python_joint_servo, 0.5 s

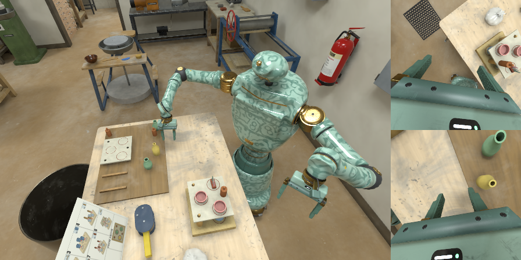R joints 92 76 -91 108 111 -78 10, 481 -368 899, 19 20 -96, 68 -73 -1, 57. L joints 74 67 -34 116 132 -138 97, 478 374 1081, 35 2 -94, 9 -100 2, 110. Torso joints 280. Base. Camera 961 347 1828, -49 -49 -72, -69 72 -3
right.servo_j([1.602, 1.324, -1.595, 1.883, 1.946, -1.370, 0.182])
right.gripper.move(0.057)
left.servo_j([1.287, 1.168, -0.595, 2.024, 2.296, -2.412, 1.685])
left.gripper.move(0.110)
torso.move(0.280)
base.move(0.000, 0.000, 0.000)

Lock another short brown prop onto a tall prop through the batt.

right.servo_j([1.500, 1.452, -1.562, 1.625, 2.074, -1.323, -0.259])
left.servo_j([1.288, 1.168, -0.597, 2.024, 2.296, -2.413, 1.686])
